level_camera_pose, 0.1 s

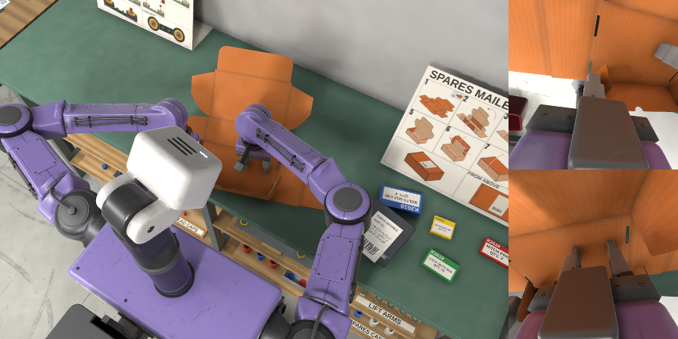R -27 1116 648, 0 100 0, 97 0 -25, 50. L -205 1073 630, 12 99 -3, 96 -12 -26, 0. Base. Camera 1131, -3 87 49, 100 3 0
R493779412500600500597500475050 L449768408512599497596488474000 B500500500

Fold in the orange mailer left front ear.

R493782412500600500597500475050 L455768404501600501597500474000
